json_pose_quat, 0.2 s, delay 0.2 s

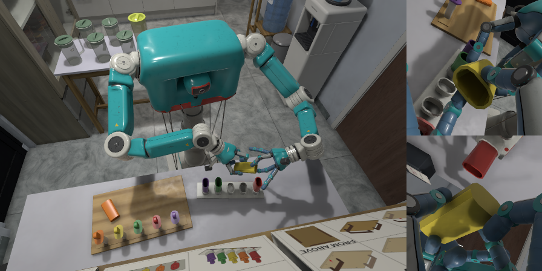R 474 82 972, 37 65 -66, -86 52 3, 40, tips 0 -38 123, 19 0 91, 0 15 125, -19 0 91. L 509 118 991, -9 -90 -43, -26 -40 88, 21, tips 0 18 123, 91 0 113, 0 -16 122, -92 0 112. Base. Camera 810 -175 1732, -55 16 -82, 28 96 0
{"right": {"position": [0.474, 0.082, 0.972], "rotation": [0.349, -0.443, 0.797, 0.215], "gripper": 0.040, "thumb": [0.000, -0.038, 0.123], "index": [0.019, 0.000, 0.091], "middle": [0.000, 0.015, 0.125], "ring": [-0.019, 0.000, 0.091]}, "left": {"position": [0.509, 0.118, 0.991], "rotation": [0.532, 0.835, -0.136, 0.030], "gripper": 0.021, "thumb": [0.000, 0.018, 0.123], "index": [0.091, 0.000, 0.113], "middle": [0.000, -0.016, 0.122], "ring": [-0.092, 0.000, 0.112]}, "base": [0.000, 0.000, 0.000]}

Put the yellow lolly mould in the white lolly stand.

{"right": {"gripper": 0.059, "thumb": [0.000, -0.053, 0.123], "middle": [0.000, 0.020, 0.125]}, "left": {"position": [0.510, 0.119, 0.992], "gripper": 0.006, "thumb": [0.000, 0.006, 0.117], "index": [0.086, 0.000, 0.117], "middle": [0.000, 0.000, 0.114], "ring": [-0.084, 0.000, 0.118]}}
